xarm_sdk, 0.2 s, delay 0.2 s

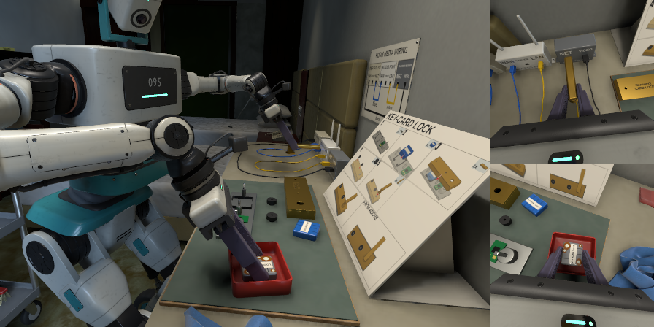R 493 -203 34, 48 25 -84, 46 -89 0, 50. L 435 401 104, 55 14 -82, 26 -97 0, 21. Base. Camera 609 -606 344, -32 90 -30, 94 35 4
right.set_servo_cartesian([493.3, -203.0, 34.5, 179.9, -32.9, 27.3])
right.set_gripper_position(332)
left.set_servo_cartesian([434.7, 401.3, 103.9, 179.8, -34.7, 15.1])
left.set_gripper_position(142)
base.move(0.0, 0.0, 0.0)

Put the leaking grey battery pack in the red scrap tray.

right.set_servo_cartesian([493.4, -202.7, 34.6, 179.9, -33.0, 27.2])
right.set_gripper_position(399)
left.set_servo_cartesian([434.6, 401.3, 104.3, 179.8, -34.7, 15.1])
left.set_gripper_position(76)
base.move(-0.1, 0.0, 0.0)
